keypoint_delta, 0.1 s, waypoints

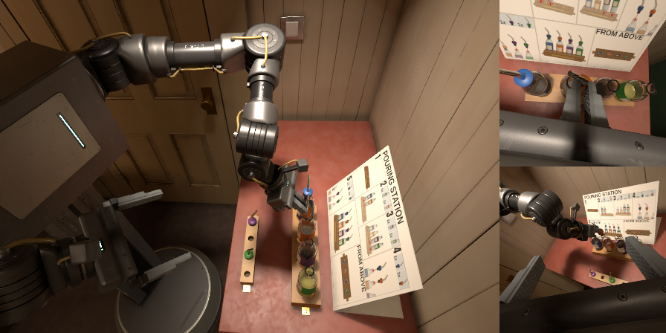R -173 430 231, 73 40 55, 46 31 -83, 110. L 87 698 418, 57 81 -14, -23 0 -97, 7. Base. Camera 944, -6 77 63, 100 8 0

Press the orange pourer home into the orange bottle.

R500500500 L509501498507502524499502512 B500500500
